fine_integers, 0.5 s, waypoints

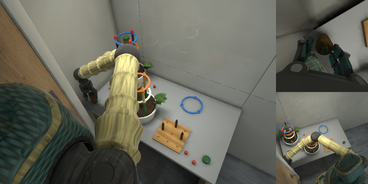R 602 359 87, 0 0 -100, 54 -84 0, 62. Base. Camera 37 -346 1051, 56 30 -77, 37 -93 -10
60232,35931,8734,30124,8790,22,6160,0,0,0

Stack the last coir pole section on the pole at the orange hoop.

60251,35929,8741,30126,8787,21,3259,3,0,1
